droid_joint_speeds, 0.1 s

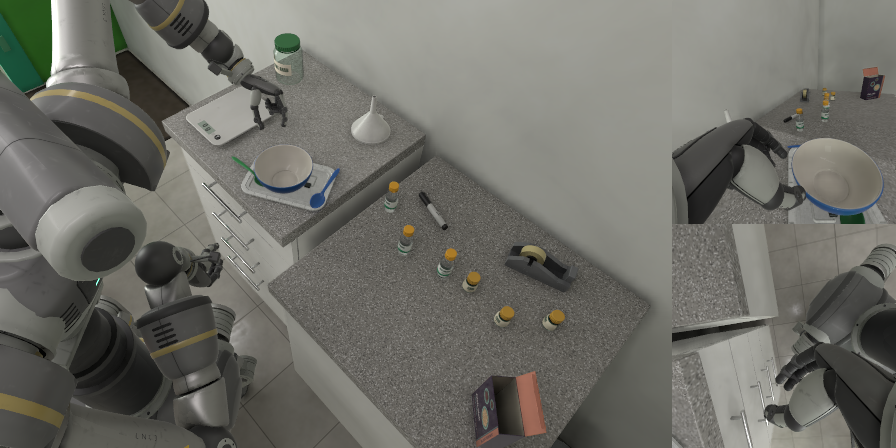R joints 53 2 -97 128 -159 93 28, 244 202 56, 11 90 -42, 3 -43 -90, 26, tips 13 20 105, 18 59 106, 4 59 105, -11 59 102, -23 60 92. L joints 50 125 -91 108 27 44 90, 324 502 156, 18 -57 -80, -98 -13 -13, 23, tips 13 -15 105, 12 -65 105, 5 -36 62, -8 -34 55, -18 -33 50. Torso joints 209. Camera 514 -261 862, -3 57 -82, 100 8 2

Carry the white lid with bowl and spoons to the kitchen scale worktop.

[0.00, 0.01, 0.00, 0.00, 0.00, 0.00, 0.00, 0.67, 0.000, 0.000, 0.000, 0.000, 0.000, 0.000, 0.000, 0.000, 0.000, 0.000, 0.000, 0.000, 0.000, 0.000, 0.000, 0.23, 0.38, -0.35, 0.59, 0.27, -0.81, -0.27, 0.79, 0.000, 0.028, -0.010, 0.000, -0.034, -0.011, -0.003, -0.002, -0.010, 0.000, 0.000, 0.000, 0.000, 0.000, 0.000, 0.001]
